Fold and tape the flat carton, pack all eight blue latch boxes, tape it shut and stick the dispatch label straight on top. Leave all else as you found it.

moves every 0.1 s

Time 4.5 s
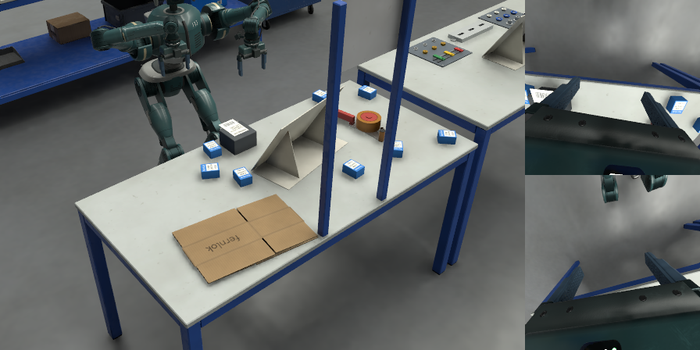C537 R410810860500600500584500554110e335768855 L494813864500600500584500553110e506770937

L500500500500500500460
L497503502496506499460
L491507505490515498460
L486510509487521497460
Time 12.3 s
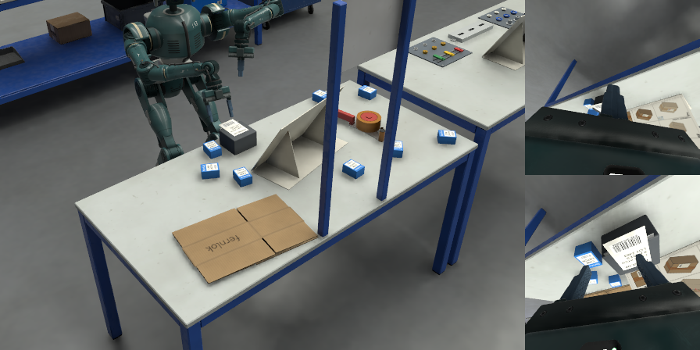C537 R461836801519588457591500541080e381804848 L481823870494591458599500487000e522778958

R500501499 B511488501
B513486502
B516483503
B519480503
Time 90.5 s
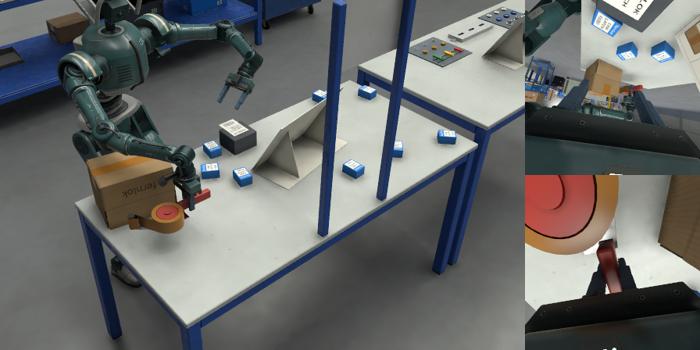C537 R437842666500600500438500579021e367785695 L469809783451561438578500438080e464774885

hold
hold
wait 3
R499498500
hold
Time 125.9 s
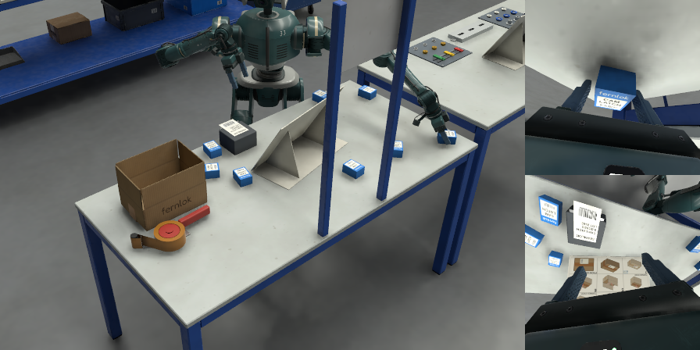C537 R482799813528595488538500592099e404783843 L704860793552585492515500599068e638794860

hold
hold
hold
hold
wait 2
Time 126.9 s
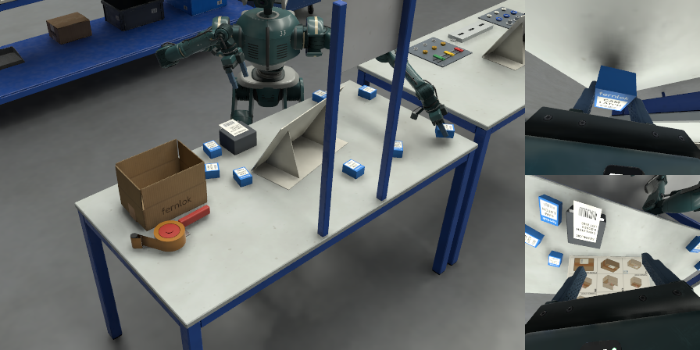C537 R482799813528595488538500592099e404783843 L699850794552585493515500599051e641790866

L472458508504499503500e506485516
L463455511505499505500e505488516
L456455512504501507500e504490516
L452456511504503508500
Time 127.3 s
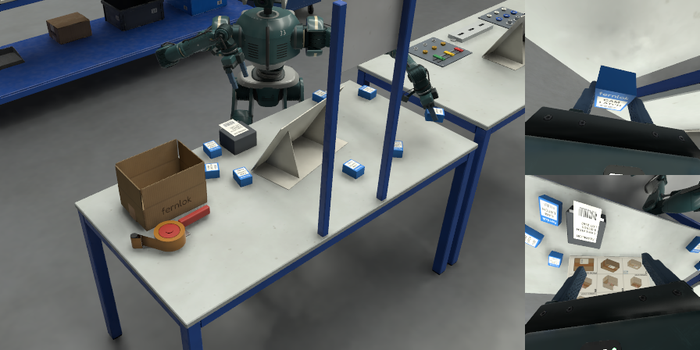C537 R482799813528595488538500592099e404783843 L684832799546589497515495599051e644785874

L448458510502507509500
L445461507500511510500
L443463504497515511500
L441465501496519512500
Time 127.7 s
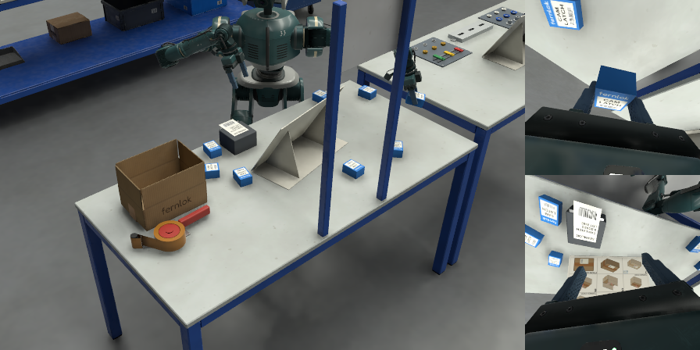C537 R482799813528595488538500592099e404783843 L662816802533594491530499595051e645783879

L439467499494522512500
L438468499492524512500
L437469500491526512500
L435469501490528512500
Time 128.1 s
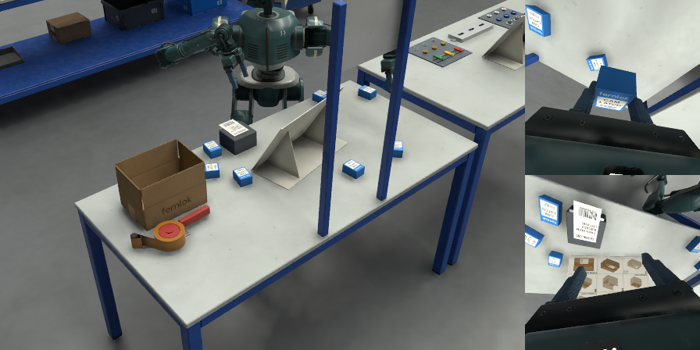C537 R482799813528595488538500592099e404783843 L636802802511596473559516579051e646783882

L434470503490529511500
L434471506490529510500
L433473509489529509500
L433476512489529509500
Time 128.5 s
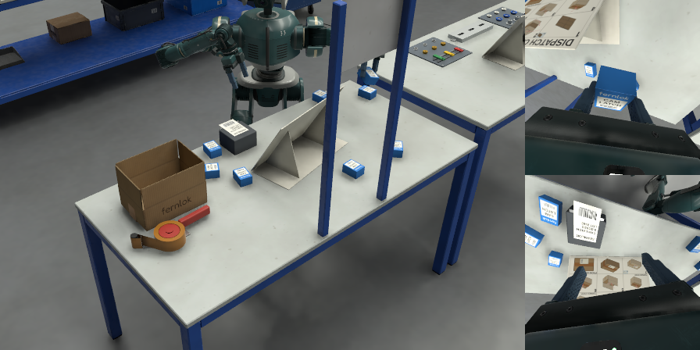C537 R482799813528595488538500592099e404783843 L609790805484590460582535546051e646782883

L432479515490530509500
L432482517490530509500e498494497
L431488518491530509500e499494496
L431494519492530509500
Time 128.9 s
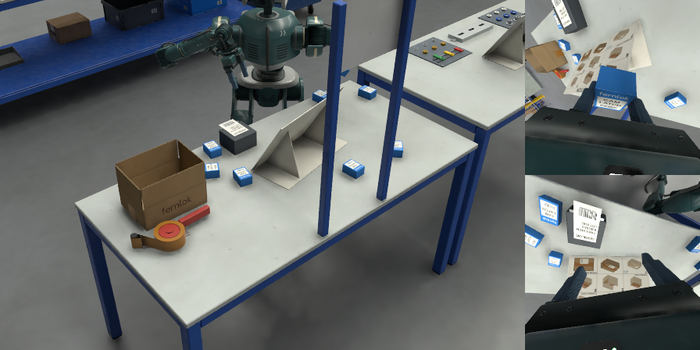C537 R482799813528595488538500592099e404783843 L581783812456581460587549503051e645780881

L433505517494528507500
L437515513495525505500
L444529506497520502500
L451540499498515499500
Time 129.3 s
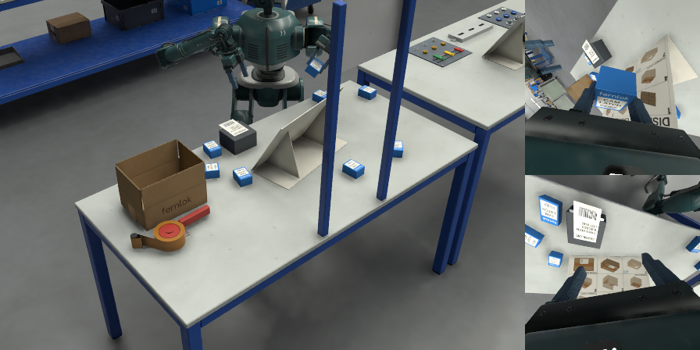C537 R482799813528595488538500592099e404783843 L555790818440575474579553469051e643778873

L459548493499510496500e487496467
L465554489499505492500e484496463
L469557487498502489500e479496459
L471558487496500487500e474497456
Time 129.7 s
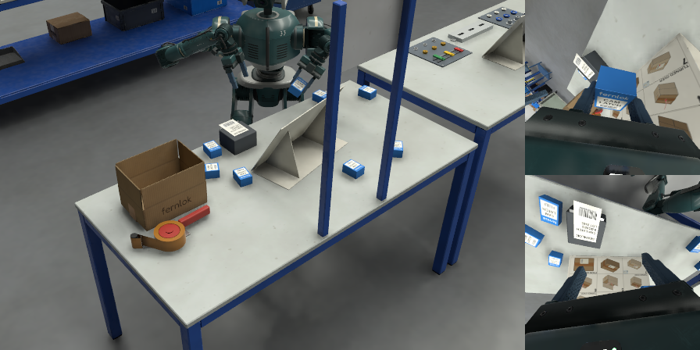C537 R482799813528595488538500592099e404783843 L539812814447581478581543461051e636777858

L473557487494498486500e467498454
L473555489492497485500
L473551492490496485500
L473545495488496486500
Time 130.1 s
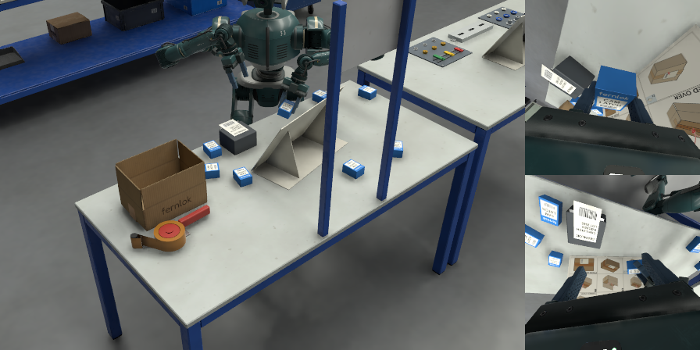C537 R482799813528595488538500592099e404783843 L528835810467588466590519461051e620777838

L475539498488497489500
L479535499489498492500
L487533500492498495500
L493530500e481517490
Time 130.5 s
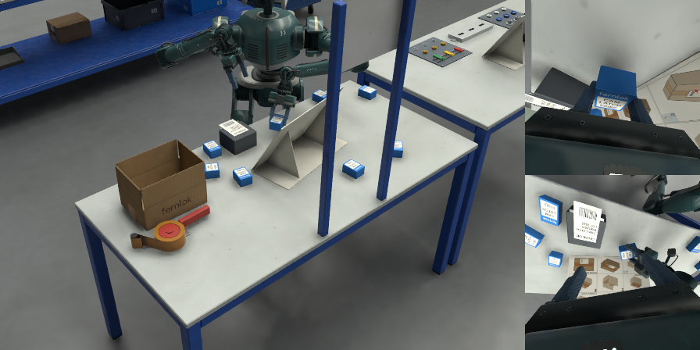C537 R482799813528595488538500592099e404783843 L520851809479585452593501463051e603784826

L497526500499500499500
L499521500499500500523
L500512501500500500500
L500504501
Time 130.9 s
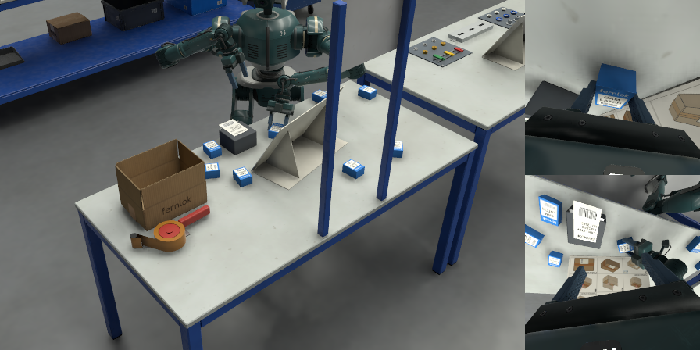C537 R482799813528595488538500592099e404783843 L519860809480585451593500463060e600789825

hold
hold
hold
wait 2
L504485506
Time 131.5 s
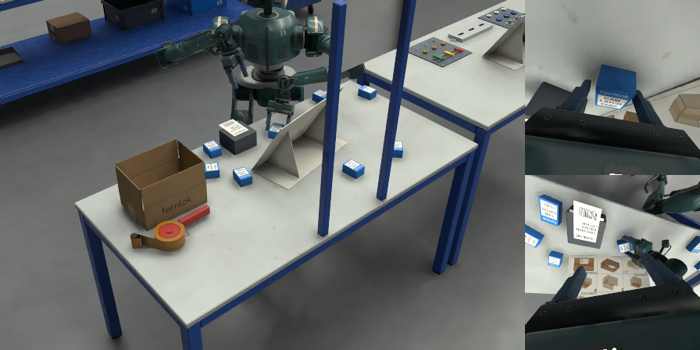C537 R482799813528595488538500592099e404783843 L519860809480585451593500463074e600789825

R502503500 L508469511500499500525
R515518500 L512459506500496500500e511472507
R529535500 L514456496501493500500
R536543500 L517453486501491501500
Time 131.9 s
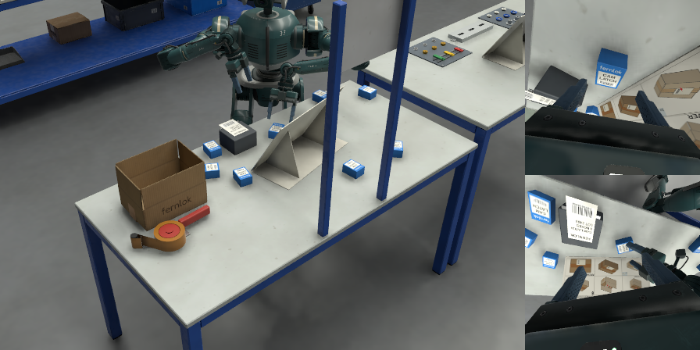C537 R488807813528595488538500592099e407786840 L523844811483585450595501468092e605779828

R537544500500499500500 L521449481502489501500
R536543500 L525447479502488500500e519472519
R535544499 L529446480502487500500e518473521
R536544499 L533447484502486501500e519479522
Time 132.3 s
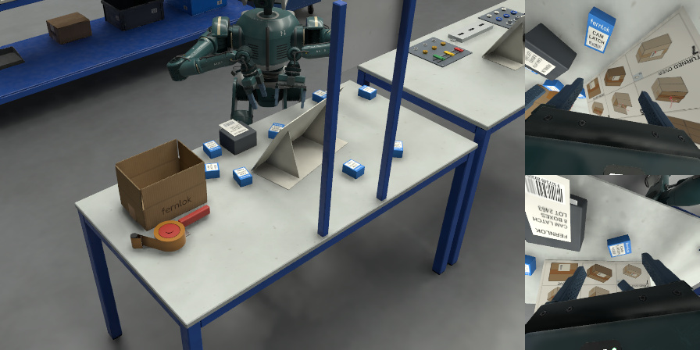C537 R504826813528595489537500593099e417795834 L534822803490586450599502485099e614768836

R534541500 L537448487502485501500e519482523
R521525500 L541452492502484501500e519485524
R507509500 L544455495502482501500
L549461497502480501500
